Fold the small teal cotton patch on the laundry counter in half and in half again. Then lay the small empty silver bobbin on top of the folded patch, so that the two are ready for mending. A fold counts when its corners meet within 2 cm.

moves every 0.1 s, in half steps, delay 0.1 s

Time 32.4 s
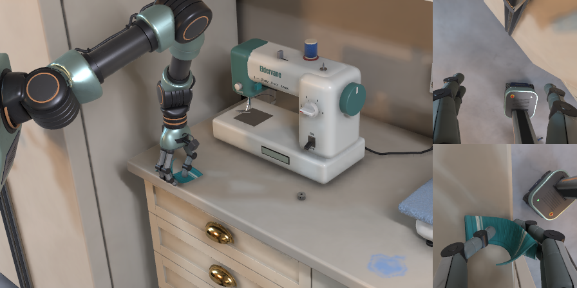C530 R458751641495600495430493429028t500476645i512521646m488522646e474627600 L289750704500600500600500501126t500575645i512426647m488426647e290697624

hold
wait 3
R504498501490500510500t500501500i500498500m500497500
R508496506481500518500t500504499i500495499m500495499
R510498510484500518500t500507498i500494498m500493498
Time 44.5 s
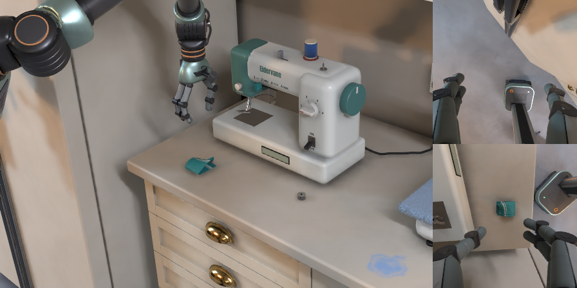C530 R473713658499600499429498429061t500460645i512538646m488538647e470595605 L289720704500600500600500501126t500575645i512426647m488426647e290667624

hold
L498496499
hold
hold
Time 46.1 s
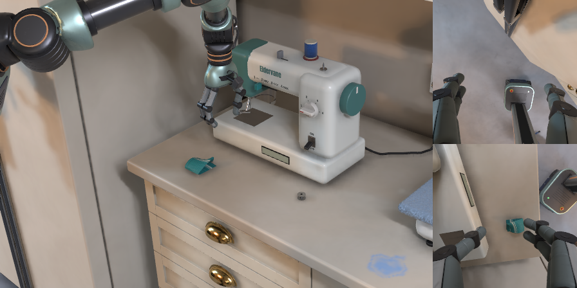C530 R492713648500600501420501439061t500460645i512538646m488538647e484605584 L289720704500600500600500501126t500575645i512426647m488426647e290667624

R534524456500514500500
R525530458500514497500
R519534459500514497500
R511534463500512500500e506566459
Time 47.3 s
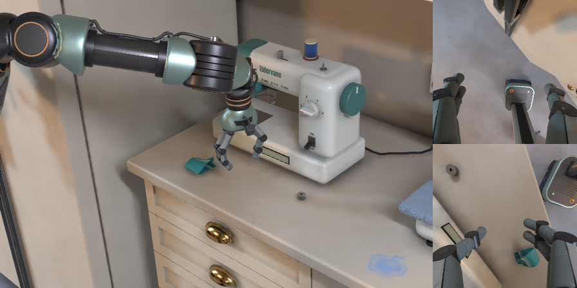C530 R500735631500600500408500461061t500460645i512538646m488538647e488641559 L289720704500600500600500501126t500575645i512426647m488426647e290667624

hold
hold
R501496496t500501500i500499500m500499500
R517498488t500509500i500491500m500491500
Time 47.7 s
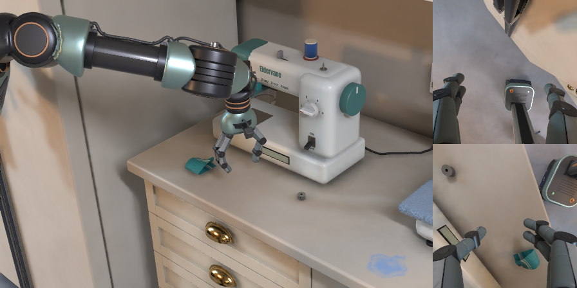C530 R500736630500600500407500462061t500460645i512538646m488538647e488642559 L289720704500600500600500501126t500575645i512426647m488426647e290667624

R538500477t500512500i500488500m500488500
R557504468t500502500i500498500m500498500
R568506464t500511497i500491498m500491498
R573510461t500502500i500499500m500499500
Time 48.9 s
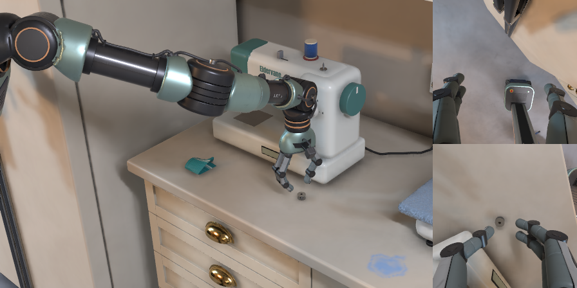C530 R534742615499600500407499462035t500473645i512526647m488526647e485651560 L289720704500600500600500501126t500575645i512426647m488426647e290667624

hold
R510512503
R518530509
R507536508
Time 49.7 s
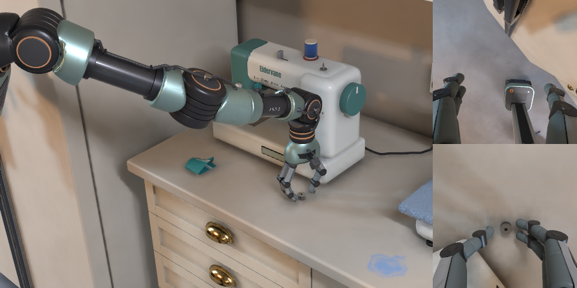C530 R536751616500600500407500462036t500473645i512526647m488526647e479661569 L289720704500600500600500501126t500575645i512426647m488426647e290667624

hold
R497498498
hold
hold
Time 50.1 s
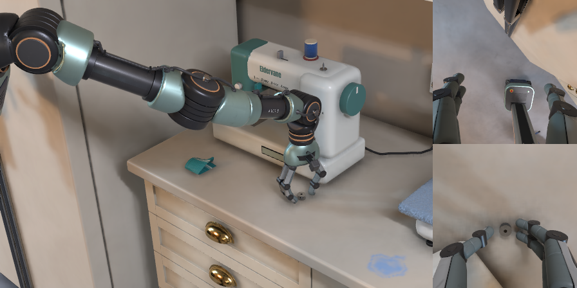C530 R536752616500600500407500462036t500473645i512526647m488526647e479662570 L289720704500600500600500501126t500575645i512426647m488426647e290667624

hold
Rt500505500i500495500m500495500
hold
Rt500505500i500495500m500495500
Rt500505500i500495500m500495500
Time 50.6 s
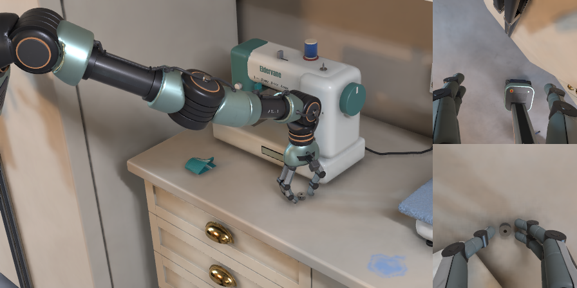C530 R536752616500600500407500462029t500477645i512523647m488523647e479662570 L289720704500600500600500501126t500575645i512426647m488426647e290667624

Rt500505500i500495500m500495500
Rt500505500i500495500m500495500
Rt500505500i500495500m500495500
Rt500505500i500495500m500495500
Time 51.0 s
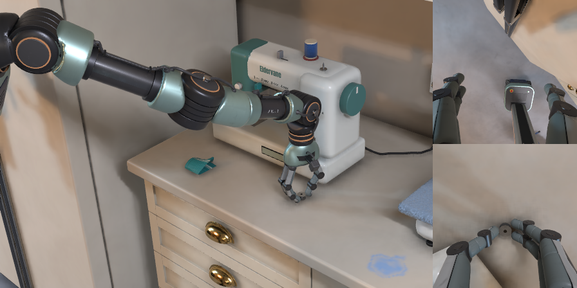C530 R536752616500600500407500462018t500482645i512517647m488518647e479662570 L289720704500600500600500501126t500575645i512426647m488426647e290667624

Rt500505500i500495500m500495500
Rt500499500i500494500m500499500
Rt500503499i500497499m500497499
Rt500507497i500496498m500495498
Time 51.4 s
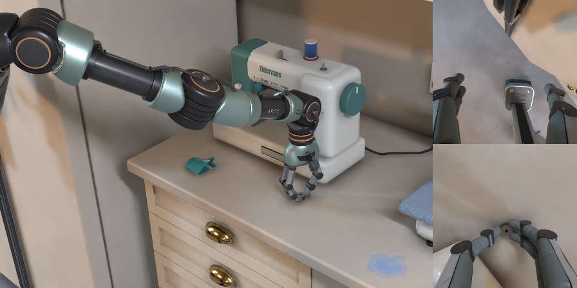C530 R536752616500600500407500462012t500485646i512514647m488515647e479662570 L289720704500600500600500501126t500575645i512426647m488426647e290667624

Rt500511496i500495497m500494497
hold
Ri500493497m500493497
hold
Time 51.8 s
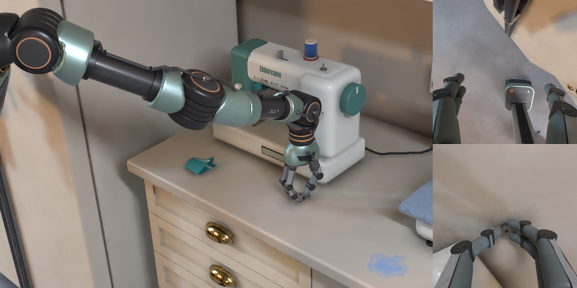C530 R536752616500600500407500462010t500486645i512513647m488514646e479662570 L289720704500600500600500501126t500575645i512426647m488426647e290667624

hold
R500482497
R500464497
R496444492
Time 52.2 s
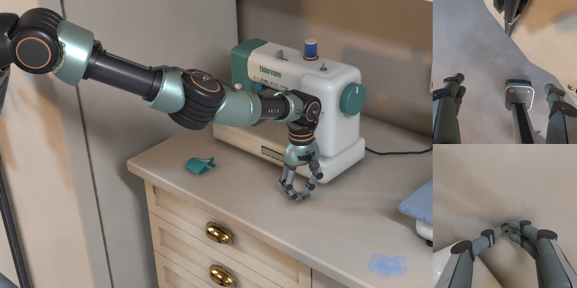C530 R536751616500600500407500462010t500486645i512513646m488514646e479661569 L289720704500600500600500501126t500575645i512426647m488426647e290667624

R486438489
R468452503
R447472523
R431482540
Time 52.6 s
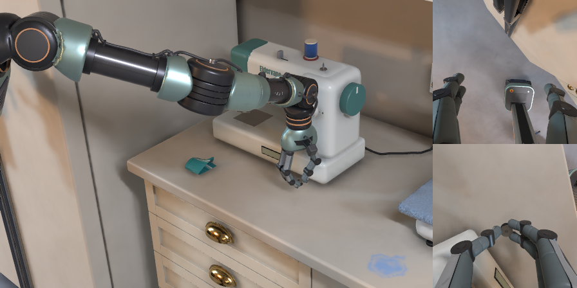C530 R534740616501600500408500462010t500486645i512513646m488514646e485649560 L289720703500600500600500501126t500575645i512426647m488426647e290667624

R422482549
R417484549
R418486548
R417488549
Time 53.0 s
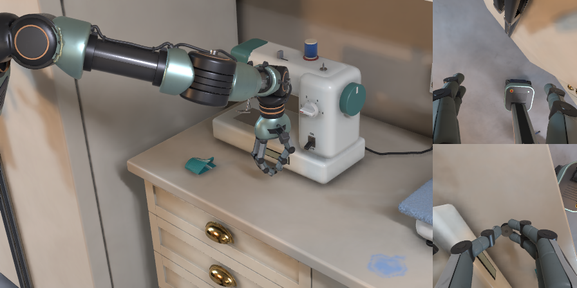C530 R518737626500600499407500462010t500486645i512513646m488514646e486646560 L289720704500600500600500501126t500575645i512426647m488426647e290666624

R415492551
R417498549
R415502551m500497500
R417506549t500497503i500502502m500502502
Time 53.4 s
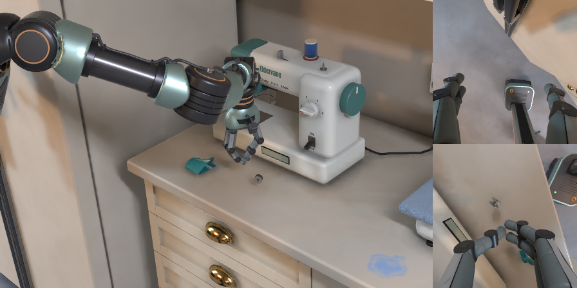C530 R500736637500600500407500462000t500494642i512507644m488508644e482657562 L289720704500600500600500501126t500575645i512426647m488426647e290667624

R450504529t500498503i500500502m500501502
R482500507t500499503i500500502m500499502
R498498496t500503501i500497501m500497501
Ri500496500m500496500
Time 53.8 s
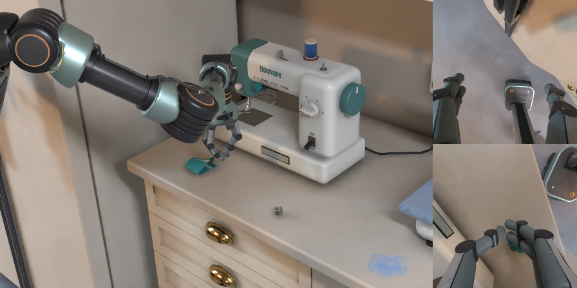C530 R489737645500600499407500462000t500492645i512508646m488509646e476667566 L289720704500600500600500501126t500575645i512426647m488426647e290667624

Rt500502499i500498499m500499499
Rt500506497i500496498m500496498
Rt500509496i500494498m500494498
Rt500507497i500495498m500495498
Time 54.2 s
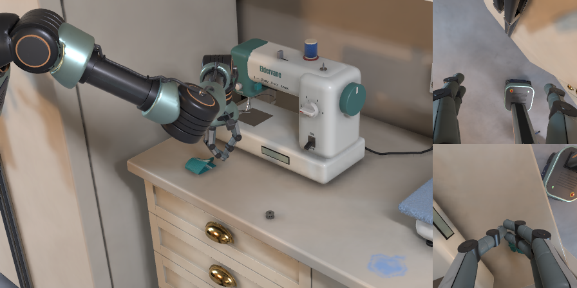C530 R489737644500600500407500462000t500495645i512505646m488506646e476667566 L289720704500600500600500501126t500575645i512426647m488426647e290667624

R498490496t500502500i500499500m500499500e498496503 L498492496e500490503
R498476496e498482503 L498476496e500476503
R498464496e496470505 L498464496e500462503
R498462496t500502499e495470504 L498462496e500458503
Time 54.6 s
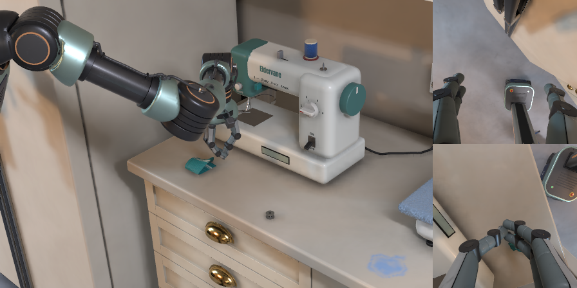C530 R489735645500600500407500462000t500496645i512505646m488505646e476665566 L289718704500600500600500501126t500575645i512426647m488426647e290665624

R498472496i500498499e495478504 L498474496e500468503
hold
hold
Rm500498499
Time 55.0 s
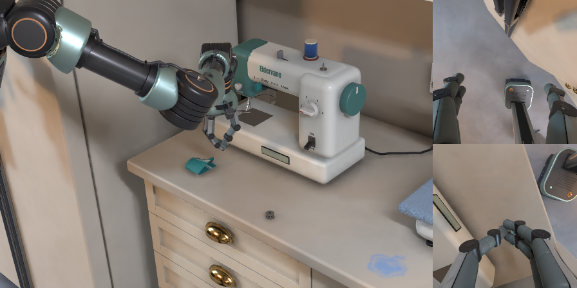C530 R489730644500600500407500462000t500496645i512505646m488505646e476660566 L289713703500600500600500501126t500575645i512426647m488426647e290659624

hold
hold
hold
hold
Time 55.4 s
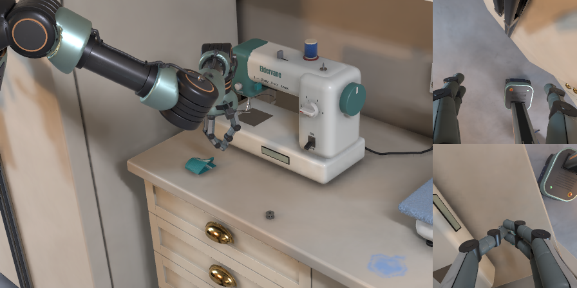C530 R489730644500600500407500462000t500496645i512505646m488505646e476660566 L289713704500600500600500501126t500575645i512426647m488426647e290659624

R509506479498502499500
R521516460496504499500t500497500i500503500m500503500
R531522443496506499500t500486501i500513501m500513501
R538526431496508499500t500483500i500519500m500516500
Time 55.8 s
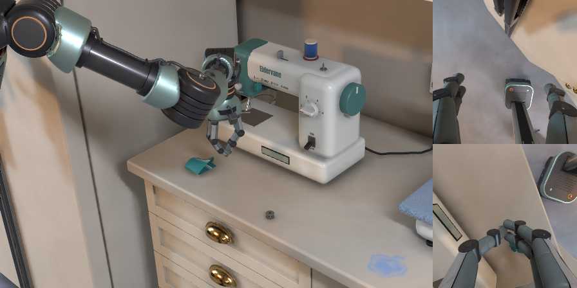C530 R492733639500600498407499464000t500495645i512506646m488506646e477658564 L289713704500600500600500501126t500575645i512426647m488426647e290659624

R538524428494510501500t500481500i500518500m500518500
R539524427493510500500
R539520429494508498500 L497498498
R539516429494508498500
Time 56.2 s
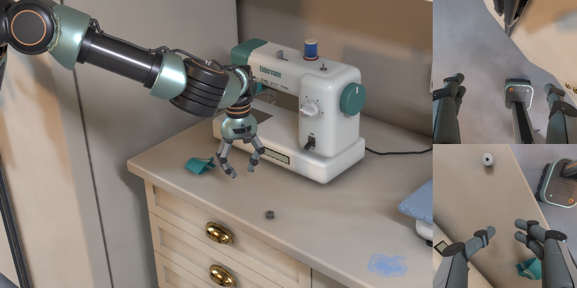C530 R501739624500600493404498471033t500475645i512525646m488525646e482649557 L289713703500600500600500501126t500575645i512426647m488426647e290659624

R539512429493508500500
R539510427494508501500
R538506428494508501500
R537504432494508498500
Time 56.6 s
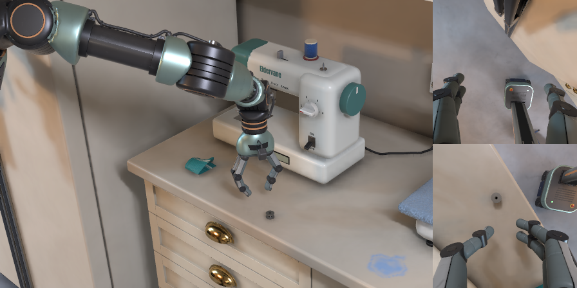C530 R510742608500599489403497477036t500473645i512526646m488526646e486639554 L289713704500600500600500501126t500575645i512426647m488426647e290659624

R530502442494508498500
R519500459
R510498477497502500500
hold
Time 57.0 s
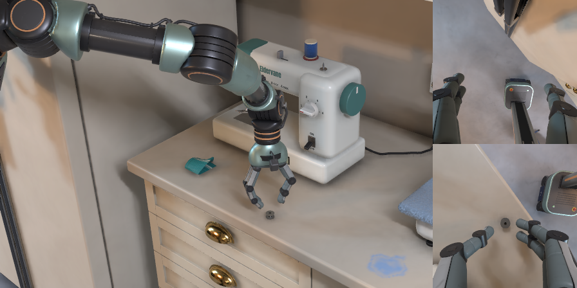C530 R516743598500599485402497481036t500473645i512526646m488526646e488632554 L289713704500600500600500501126t500575645i512426647m488426647e290659624

hold
R498506493
R497518490
R496526492
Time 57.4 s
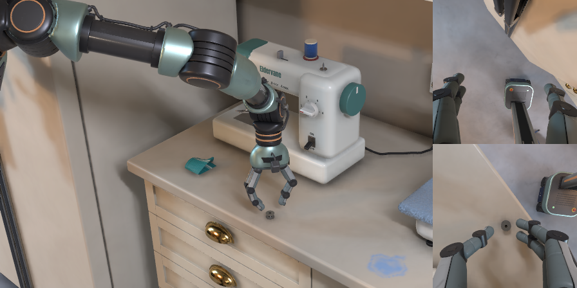C530 R517745597500599485402497481036t500473645i512526646m488526646e488634553 L289713704500600500600500501126t500575645i512426647m488426647e290659624

R496528495
R497522498
R496514499
hold
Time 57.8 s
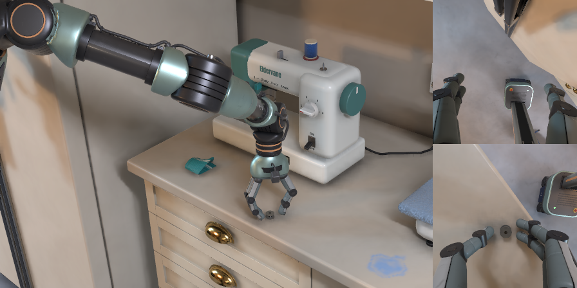C530 R516751597500599485402497481036t500473645i512526646m488526646e484644551 L289712704500600500600500501126t500575645i512426647m488426647e290659624

hold
R500496497
hold
Rt500504500i500496500m500497500
R497498498t500505500m500496500
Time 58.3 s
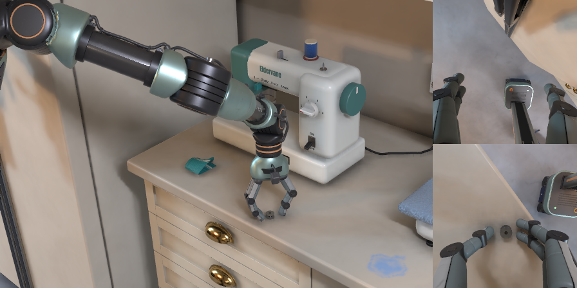C530 R516751597500599485402497481036t500473645i512526646m488526646e484646551 L289712704500600500600500501126t500575645i512426647m488426647e290659624

Rt500505500i500495500m500496500
Rt500505500i500495500m500496500
Rt500505500i500496500m500496500
Rt500505500i500496500m500496500
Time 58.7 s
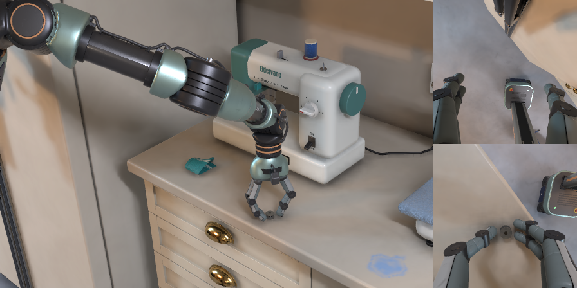C530 R516751597500599485402497481026t500479645i512521646m488522646e483646551 L289713704500600500600500501126t500575645i512426647m488426647e290659624

Rt500505500i500496500m500496500
Rt500505500i500496500m500496500
Rt500505500i500495500m500496500
Rt500499500i500495500m500501500
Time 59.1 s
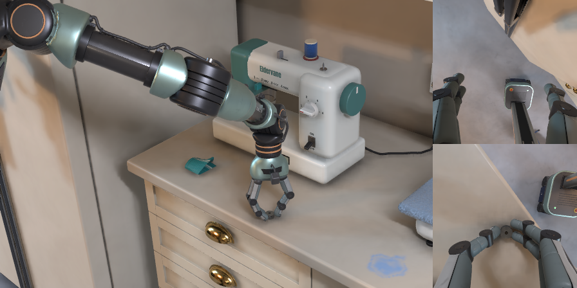C530 R516751597500599485402497481016t500484646i512517646m488518646e483646551 L289713704500600500600500501126t500575645i512426647m488426647e290659624

Rt500499500i500495500
Ri500495500
Ri500495500
Ri500495500
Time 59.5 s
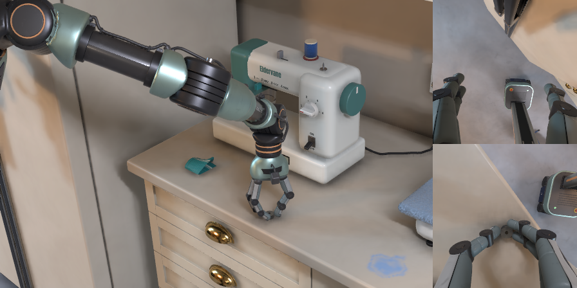C530 R516751597500599485402497481014t500484646i512511647m488519647e483646551 L289713704500600500600500501126t500575645i512426647m488426647e290659624

Ri500495500
Rt500502499i500499500m500499500
Rt500506498i500498499m500496499
Rt500505500i500498500m500495500
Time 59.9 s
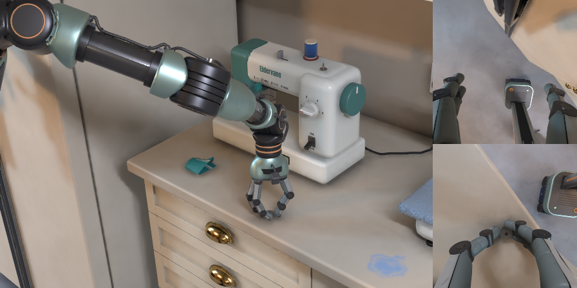C530 R516751597500599485402497481011t500484646i512506647m488519646e483646551 L289713704500600500600500501126t500575645i512426647m488426647e290659624

Rt500500501i500499500m500499500
Rt500502499i500498499m500497499
Rt500506497i500495498m500495498
Rt500508496i500495498m500494498
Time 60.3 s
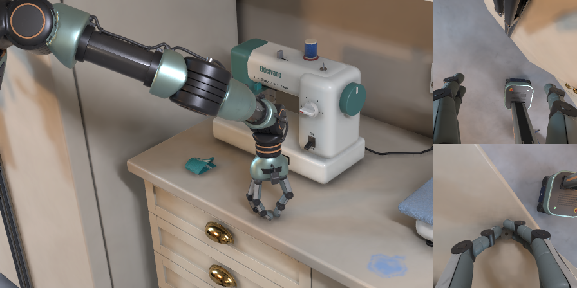C530 R516751597500599485402497481009t500486646i512505646m488518647e483646551 L289713704500600500600500501126t500575645i512426647m488426647e290659624

Ri500496498
Ri500497499m500492498
hold
Rm500491497
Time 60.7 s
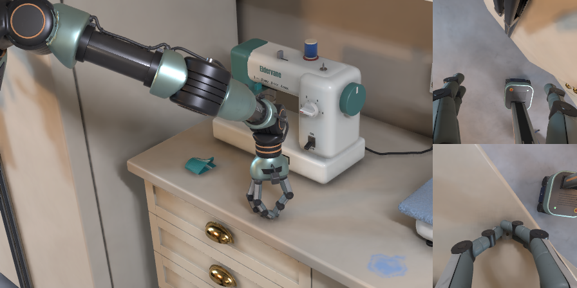C530 R516751597500599485402497481004t500488644i512500644m488519647e483646551 L289713704500600500600500501126t500575645i512426647m488426647e290659624

hold
R500496497
R500488497
R497478500
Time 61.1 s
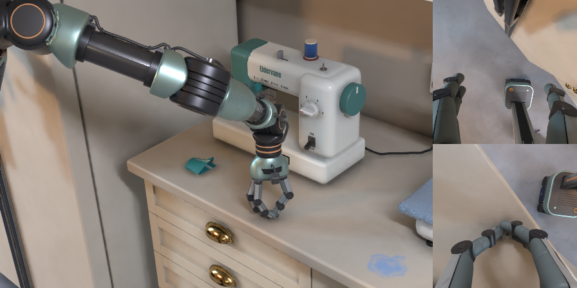C530 R516751597500599485402497481004t500488644i512500644m488519647e483646551 L289713704500600500600500501126t500575645i512426647m488426647e290659624

R491474508
R487472520
R479474537
R474476550
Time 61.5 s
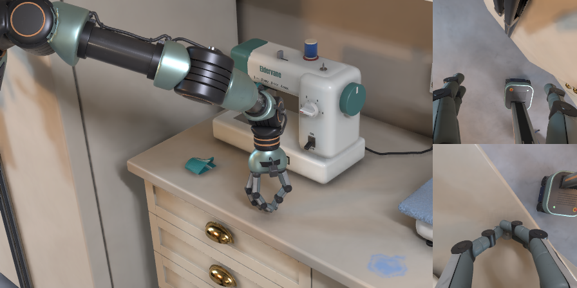C530 R515747599500599485402497481004t500488644i512500644m488519647e486640552 L289712704500600500600500501126t500575645i512426647m488426647e290659624

R462478562
R455482571
R447486575
R441488576
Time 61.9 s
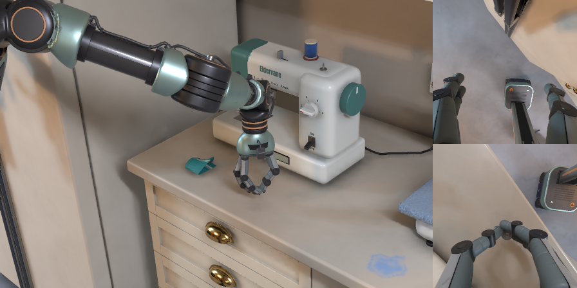C530 R508743613500599485402497481004t500488644i512500644m488519647e483648555 L289712704500600500600500501126t500575645i512426647m488426647e290659624

R439488576
R436490577
R434492573
R432494572
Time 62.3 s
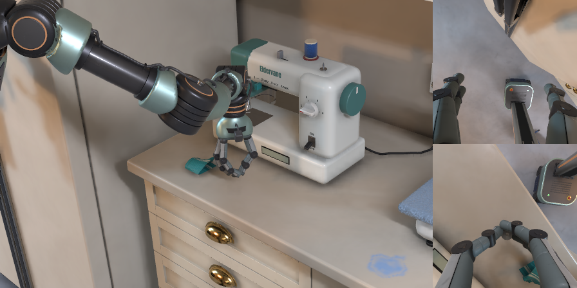C530 R495741630500599485402497481004t500488644i512500644m488519647e474662565 L289713704500600500600500501126t500575645i512426647m488426647e290659624

R436496567
R434498566
R440498558
R450500545
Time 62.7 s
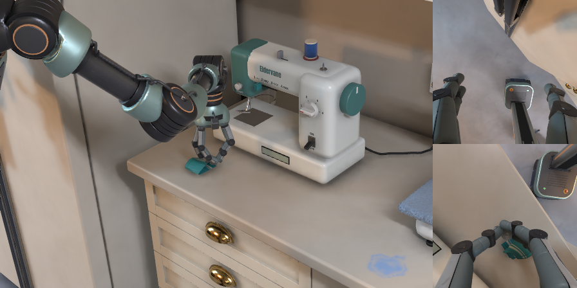C530 R481740646500599485402497481004t500488644i512500644m488519647e462672578 L289713704500600500600500501126t500575645i512426647m488426647e290659624

R462500533
R473500522
R485498509
hold
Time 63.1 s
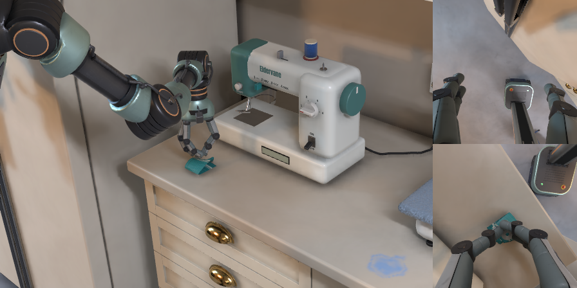C530 R473741654500599485402497481004t500488644i512500644m488519647e454676586 L289713704500600500600500501126t500575645i512426647m488426647e290659624

hold
Rt500505499m500490497
hold
hold
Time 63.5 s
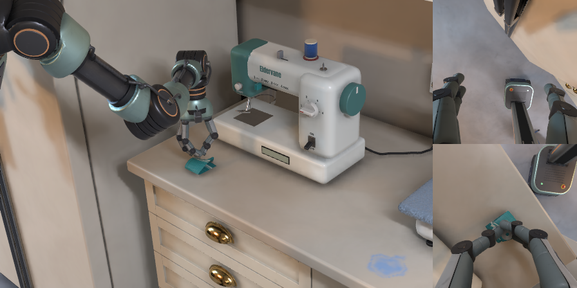C530 R472741655500599485402497481004t500488644i512500644m488518647e454676586 L289713704500600500600500501126t500575645i512426647m488426647e290659624

R498498499
Rt500507498i500498500
hold
hold
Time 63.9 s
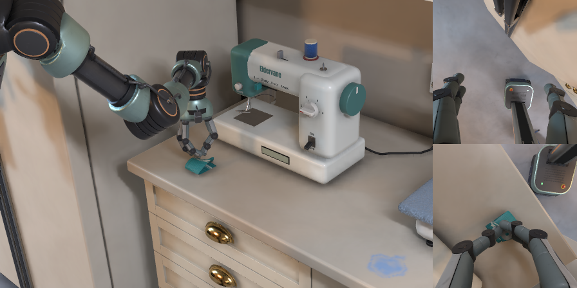C530 R472741655500599485402497481004t500488645i512499644m488518647e454676586 L289713704500600500600500501126t500575645i512426647m488426647e290659624

hold
R498508499t500507497i500498499m500489496
R498518499
R498516499
